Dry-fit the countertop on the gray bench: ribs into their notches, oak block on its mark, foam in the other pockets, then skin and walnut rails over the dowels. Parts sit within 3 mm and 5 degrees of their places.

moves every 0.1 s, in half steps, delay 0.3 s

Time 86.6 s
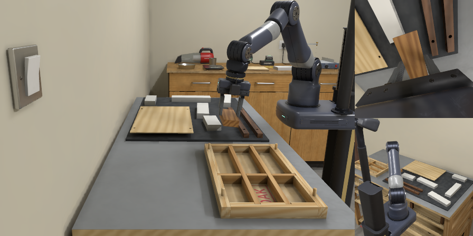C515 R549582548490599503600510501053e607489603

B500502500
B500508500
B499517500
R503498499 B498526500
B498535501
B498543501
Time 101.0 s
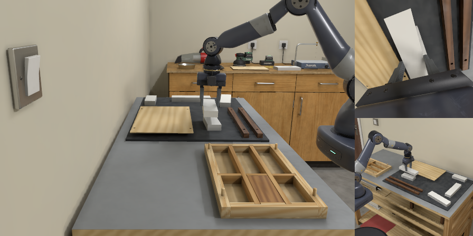C515 R532580577497600499600503496052e606479554

R509498378
R509498376499498502500
R509498378499498504500
R509498378
R509498378497498501500
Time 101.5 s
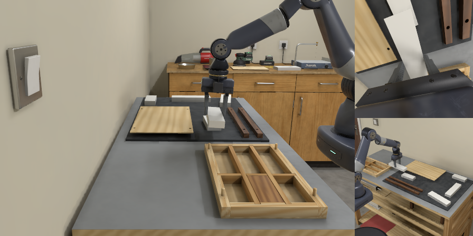C515 R534580540495600498600505497052e609475540

R509500378497498503500
R509500376
R508500379499498502500
R506512396499498502500
R506528415
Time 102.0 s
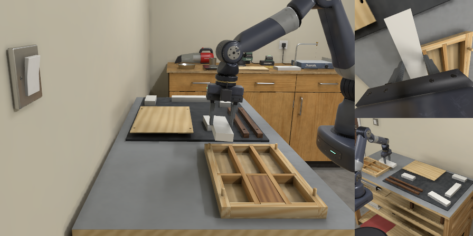C515 R536580509493600498600507499052e610476526

R503538450497500501500
R502538484
R502524501
hold
hold
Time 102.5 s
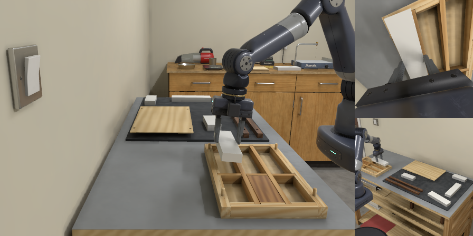C515 R538585480492600497600508500052e607481513

R501498503
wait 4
R502498505
hold
hold
R501498503
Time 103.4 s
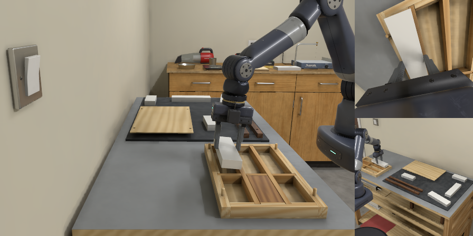C515 R538589480491600497600509500052e606482513

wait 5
R498500499500498500500
R494504498500496500500
R494508498500496500500
R499508502
R504506506
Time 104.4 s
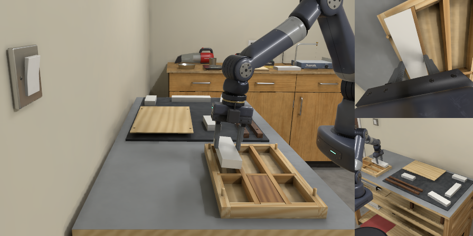C515 R537589480491600497600509500052e606482513

R506502507
R504502506501500496500
R501504503503500491500
R501506503505500487500
R499506502504500489500
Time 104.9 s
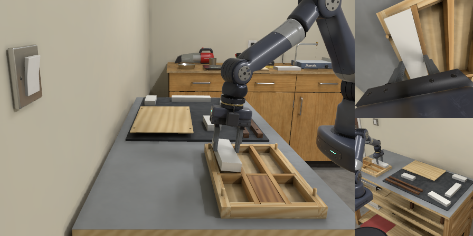C515 R537591481491600496600509502052e605483512

hold
R501500503501498498500
hold
R501498503500500500500
hold
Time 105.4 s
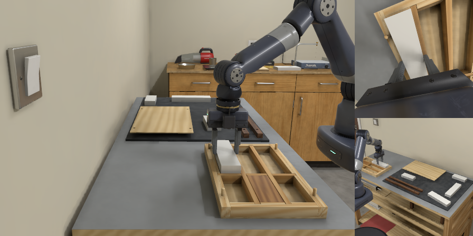C515 R537592480500600499600500502052e601487511

hold
R501506503
R502512501
R502514501
R501512503500500500510
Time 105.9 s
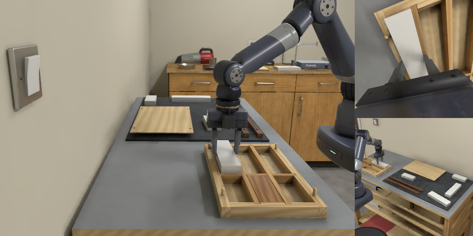C515 R537592480500600499600500502052e601487511

R501506503500500500509
hold
R502498501
hold
hold
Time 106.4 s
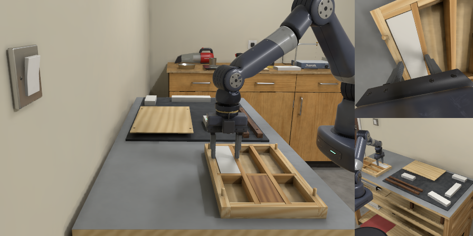C515 R537596481501600500600499502062e600489510

R501470504
R501444515500496500500
R495446554500484500500
R491466595500470500500
R488486619500464500500
R487496627500462500500
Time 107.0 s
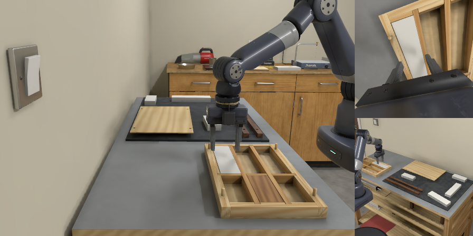C515 R536588483500600500600500505061e602486512

R487500627500460500500
R487500627500460500500
R487500627500460500500
R487502627500460500500
R485502627502460501500
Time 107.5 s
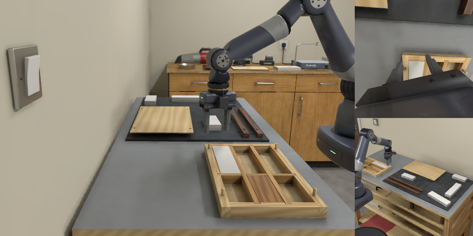C515 R533586515500600499592500539061e603481527

R485500627502462501500
R487500627500462500500
R487502627500460500503
R485502627502460501500
R486500625502460501500
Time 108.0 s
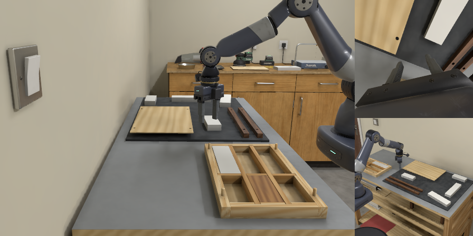C515 R529587550500600499572500570061e601482543

R488500626502460501500
R488500626500460500500
R486502625500460500500
R485502627501460503500
R487500623501462503500
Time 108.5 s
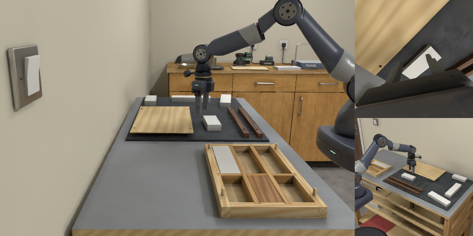C515 R525587585500600499540500591064e597489559

R489500617502464501500
R492500593502470501500
R496500564500480500500
R498498533500490500500
hold
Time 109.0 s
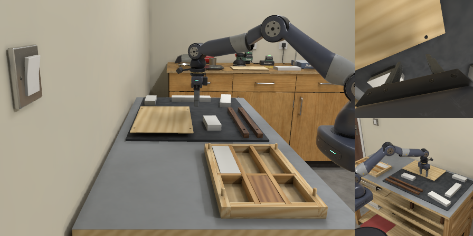C515 R521588615500600499509501600064e593503577

hold
R501498498502500501500
hold
B500494500
B500483500
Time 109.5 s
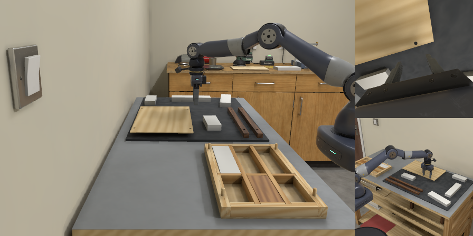C515 R520588624500600499499501600064e591510582

B500470501
R503500503 B501459501
B501450501
B501443500
B501438501
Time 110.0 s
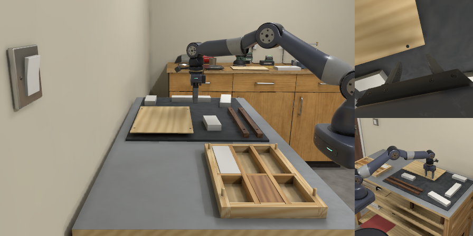C515 R520588633500600500499500600064e591510588

B501437501
B501436501
B501439501
B501444501
B500452500
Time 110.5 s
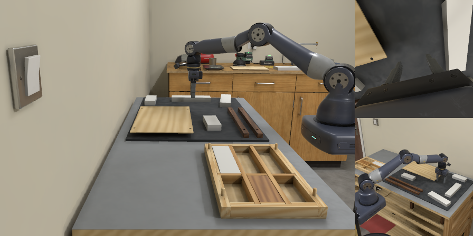C515 R518588665500600500498500600064e590510619

B500462500
B500473500
B500485500
hold
hold
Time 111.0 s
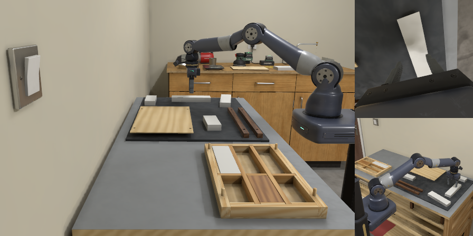C515 R517588691500600500498500600064e589510647

hold
hold
R503498499
hold
hold
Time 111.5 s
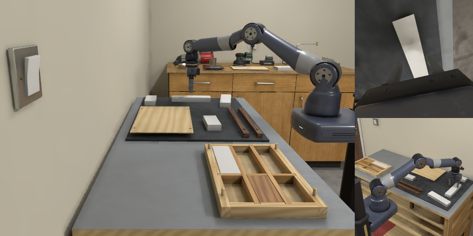C515 R517588693500600500498500600064e588510651

hold
hold
hold
R503498497
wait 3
R504518501
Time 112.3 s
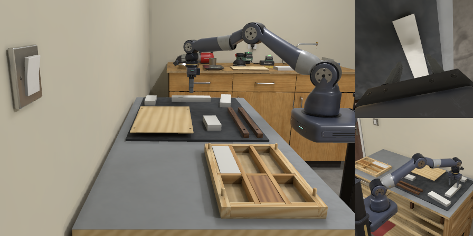C515 R517588693500600500498500600064e589509651

R505536504
R505540504
R504530501
R503516499
R503504499
hold
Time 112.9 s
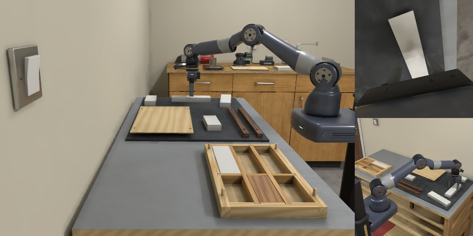C515 R518594693500600500498500600064e588511651

R502498501500502500486
hold
hold
R501498498502500501495
hold
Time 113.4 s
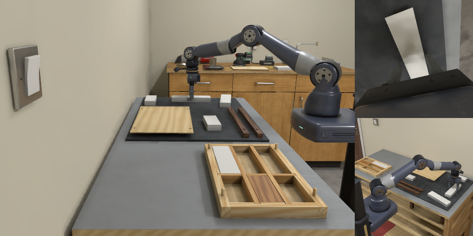C515 R518596693500600500499500600058e588512652

hold
R503498499
hold
hold
hold
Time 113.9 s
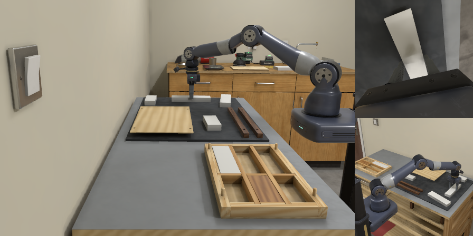C515 R518596693500600500499500600052e588512652

R502470501
R503440497
R506422483500502500500
R512424462498508499500
R521448425498516499500
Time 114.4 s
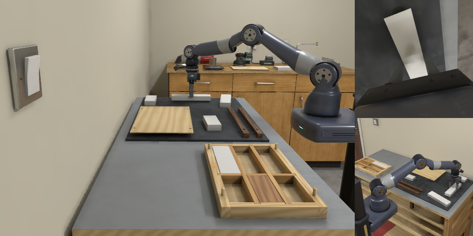C515 R518592693500600501499499600052e588511651

R530480394499522497500
R531496379501524498500
R531498379499526497500
R533498380499526497500
R533498380498526499500
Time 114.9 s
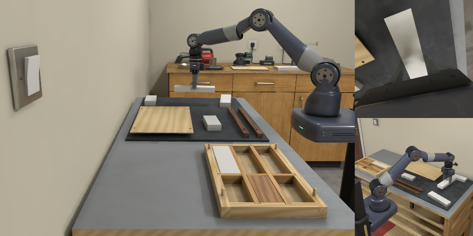C515 R522580675500600500512500599052e594495642

R532498378498526499500
R531498379499526497500
R533500382499524497500
R533498380499524497500
R531498379500526500500
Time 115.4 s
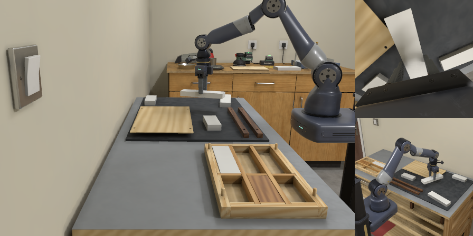C515 R531580642502600500537500593052e601481625

R531498379500526500500
R533498382499526497500
R531498381499526497500
R531498379499526497500
R533500380499526497500
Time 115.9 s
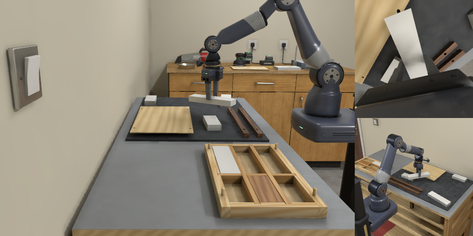C515 R539580609503600500558499582052e608474610

R531500381498526499500
R531498381498526499500
R531498381499526497500
R531498381501524498500
R531498381501524498500
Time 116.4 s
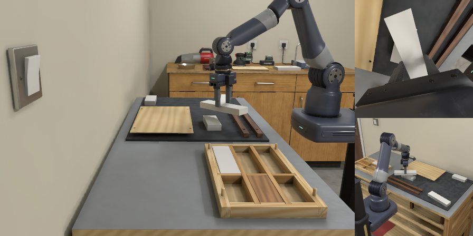C515 R547580575505600498576498565052e612473597

R533498382499526497500
R532500384499526497500
R530498383501526498500
R531498381501526498500
R531498381498526499500
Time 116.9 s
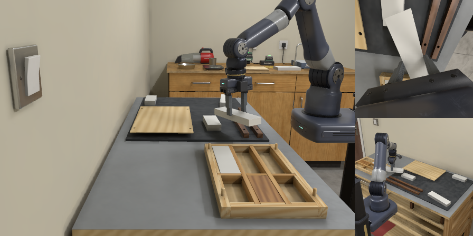C515 R556580542507600498589495545052e613475583

R531498379498526499500
R533498382501526498500
R532498384501526498500
R530500383499524497500
R526514399499522497500
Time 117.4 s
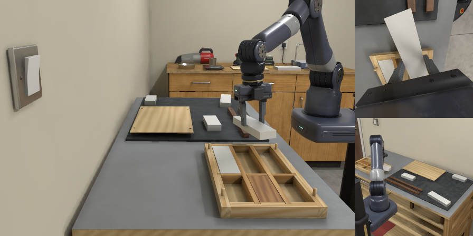C515 R564579509508600497597493522052e614483566

R521528418501518498500
R513538452500510500500
R506540483
R500524500
hold
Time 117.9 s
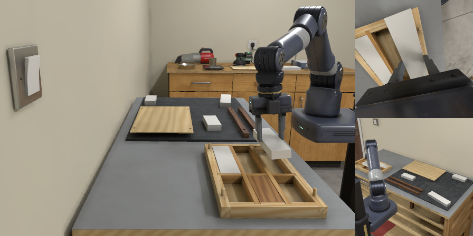C515 R571584482509600497600491502052e613497550

hold
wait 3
R501498504
hold
R501498504
R501498503500502500500
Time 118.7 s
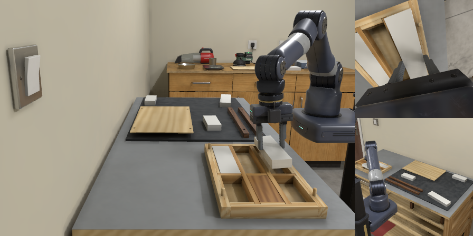C515 R571588481509600497600491501052e613500547

R501498503
hold
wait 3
R504502499500498500500
R509504499500496500500
R506508500
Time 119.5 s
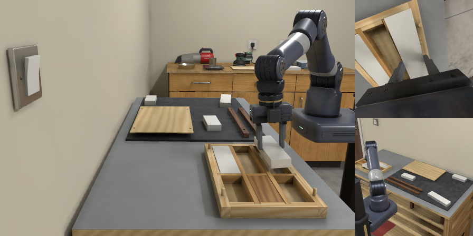C515 R571588481509600497600491501052e613500548

R502510501
R499508504
R495502507499500502500
R498500506500500506500
R501504503503500510500
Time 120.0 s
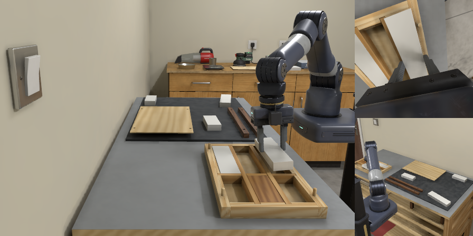C515 R571590481509600497600491502052e613501547

R503506503504500512500
R503506503504500512500
hold
hold
hold
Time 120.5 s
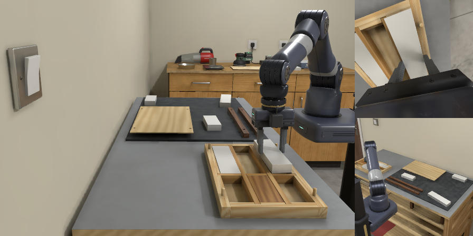C515 R571592481503600498600497502052e614500547

R501506503
R503512503
R503514503
R501512503500500500510
R501508503500500500509
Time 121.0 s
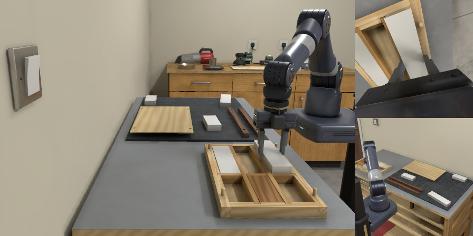C515 R571593481500600499600500502052e615499546

hold
hold
R502498501
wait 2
R501470503
R500446513
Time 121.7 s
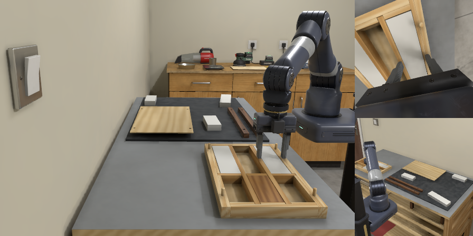C515 R571596481500600499600500502061e615501546

R499444549499502502500
R497462589
R497478614500502500500
R496492622501502498500
R495498624500504500500
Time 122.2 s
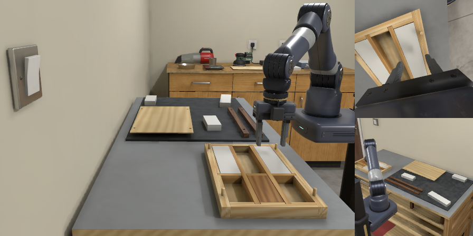C515 R571587488499600499600501501061e616494550

R495498624500504500500
R497498625
R497498625503502499500
R496498626502504501500
R496498626500504500500
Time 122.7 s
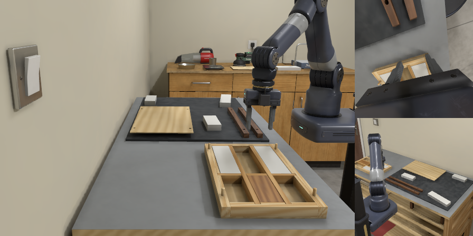C515 R570585521500600499600500499061e619478569

R496498626
R496500622502502501500
R494500626502504501500
R494498626
R494498626502504501500
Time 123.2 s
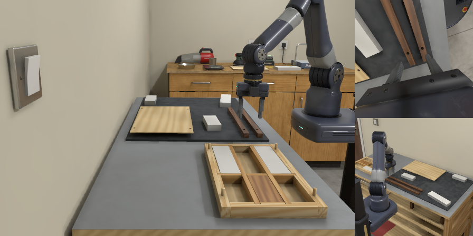C515 R569585555500600498600500496061e623469586

R494498626
R494498626501502498500
R495498624501504498503
R495500624
R494500626502502501500
